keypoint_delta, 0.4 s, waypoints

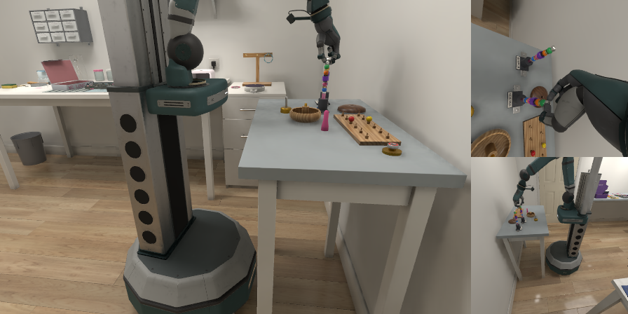R 302 76 940, -4 92 -38, 81 25 54, 3, tips 18 32 107, 19 57 109, 7 44 72. Base. Camera 1033, -1 39 92, 100 3 0

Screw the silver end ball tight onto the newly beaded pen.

R509498483482511538478507526t500505497i501491495m500500497 B500500500
